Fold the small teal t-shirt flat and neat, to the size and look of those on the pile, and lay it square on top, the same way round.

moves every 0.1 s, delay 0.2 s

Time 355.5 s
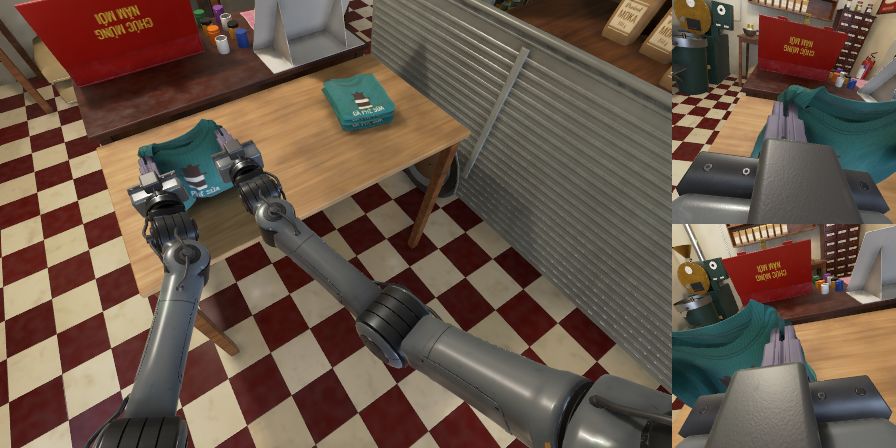C556 R433624398446500584584500554004e524623285 L397624375447500585585500553004e445613242 E468556

R509516486501500501500 L508516485501499501500
R509517485502500501500 L509517485502499501500
R510518485 L510517485
R510518485501500501500 L509517484502499501500
R510518485502500501500 L509518484
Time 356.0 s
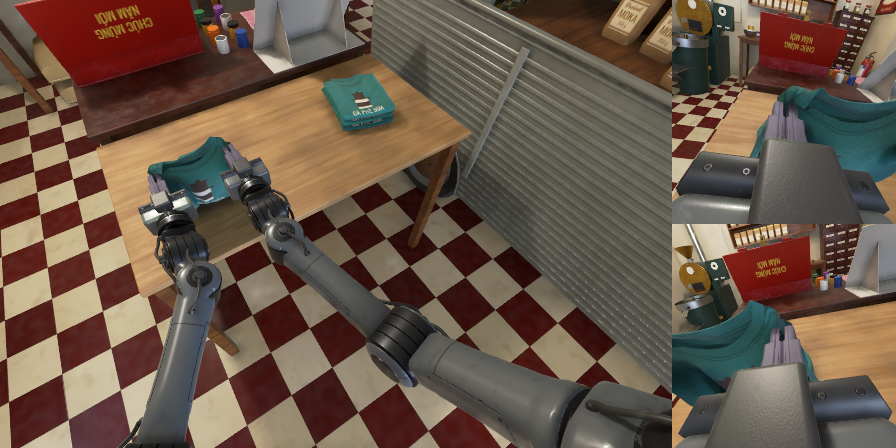C556 R438632391446497584584500554004e530631278 L402632368447498585585500553004e446624234 E468556

R510517485 L509518484501500501500
R510517484501500500500 L509517485502500501500
R510517484501500501500 L509517484
R510518485502500501500 L509518484501499501500
R510518485 L509518485502499501500
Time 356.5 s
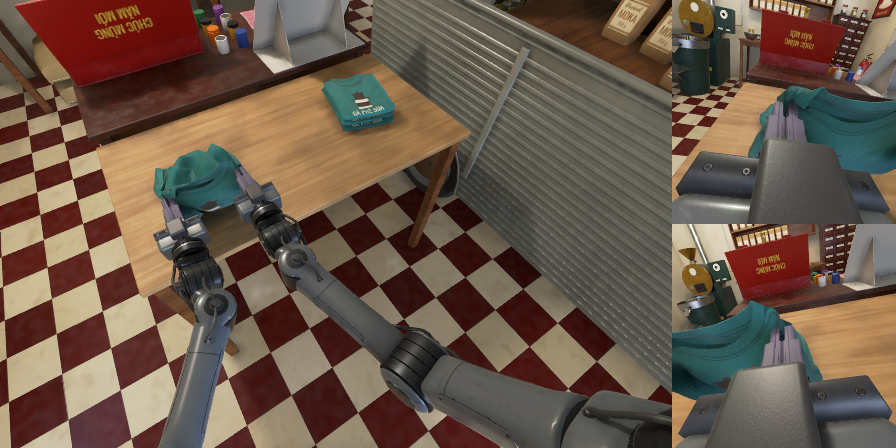C556 R443642382446495584584500554004e536639270 L407642359447494585585500553004e449632226 E468556

R509516487501500501500 L508516486
R508514489501500501500 L508514488501500501500
R506511491501500500500 L505510491
R504507494 L503506494
L501503497
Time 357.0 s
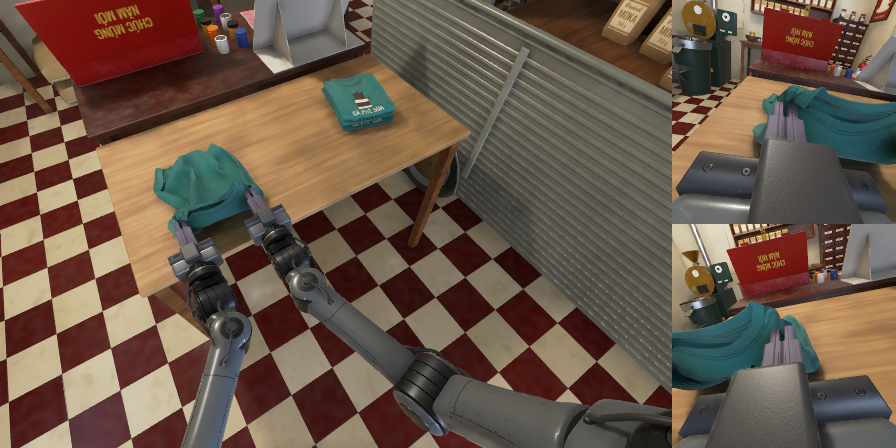C556 R448651375446492584584500554004e540643264 L412651352447492585585500553004e451637220 E468556

L500501499
R500500500
hold
hold
hold
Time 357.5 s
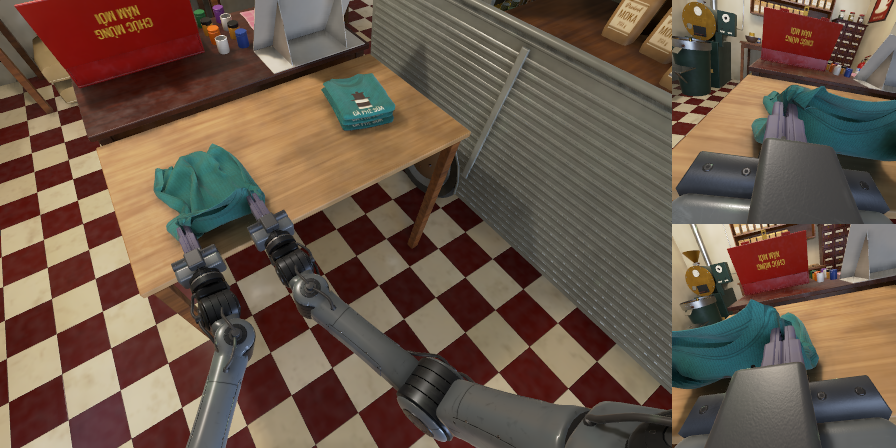C556 R449652373446492584584500554004e541643264 L413652351447492585585500553004e452637219 E468556

R501503498501500500500 L501502498501499500500
R503506496501500501500 L502506496
R506510492502500501500 L505510492502500501500
R507513490503500501500 L506512489503500502500
R507514489503500502500 L507514487503500502500
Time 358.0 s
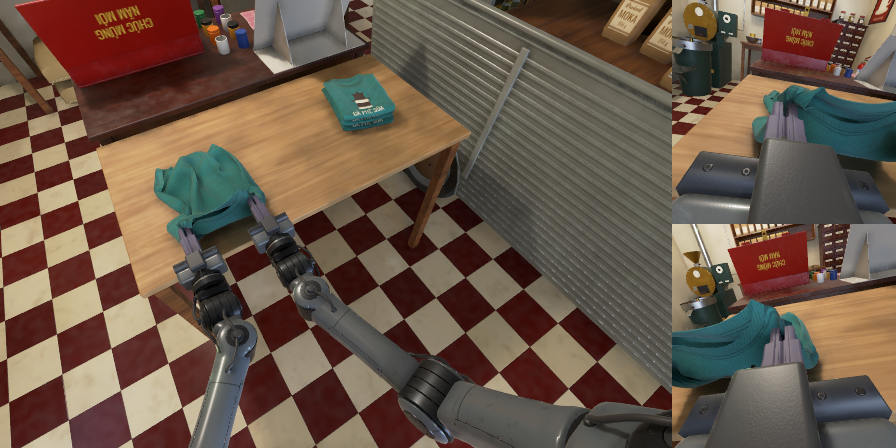C556 R450654372447490584584500554004e542644262 L414654349447490584585500553004e453638218 E468556

R507514489502500502500 L507515488503500502500
R507515489502500502500 L507514489503499502500
R508515489503500502500 L507514489503499501500
R508515489503500501500 L507515488502500501500
R508514488503500501500 L507515488502500502500
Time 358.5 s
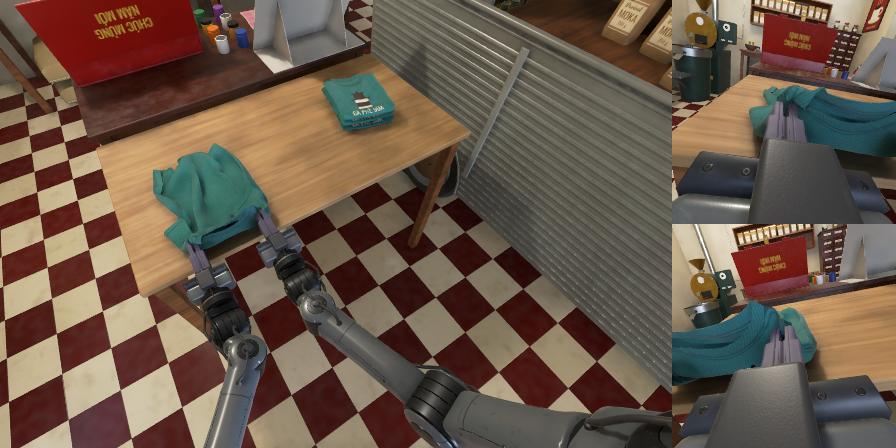C556 R454662366447484583584500554004e544646258 L418662343448484584585500553004e457640216 E468556

R507514488503500502500 L506514488503499502500
R507514490502501502500 L506513489503499501500
R506510493502501501500 L506510492502500501500
R503507495501500500511 L503507494501500501511
R501504497 L500504497
